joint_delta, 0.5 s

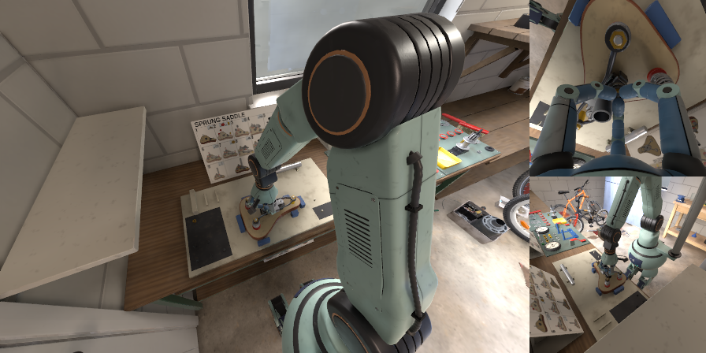R joints -8 18 126 -2 28 -2, 367 55 95, 1 0 -100, 98 21 1, 8, tips 0 -11 132, 11 5 132, -10 7 132. Torso joints 283. Base. Head -22 51. Camera 43 182 709, 59 -23 -77, -37 -93 0

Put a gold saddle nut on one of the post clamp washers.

R501501500503499290503t500498500i502501500m498501500 E500500
